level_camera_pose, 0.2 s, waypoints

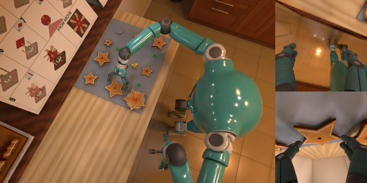R -124 1007 369, -26 80 -53, 86 -5 -51, 104, tips 0 -62 145, 12 60 146, -12 60 146. L 140 829 -37, -1 100 -1, 10 1 100, 126, tips 0 75 145, 12 -74 147, -12 -74 147. Base. Camera 1058, 2 95 31, 100 -2 0
R469752342474580447586495449104t500500500i500500500m500500500 L535707241499600499510501600126t500500500i500500500m500500500 B500500500

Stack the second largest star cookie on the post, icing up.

R468753342473581447586496450104
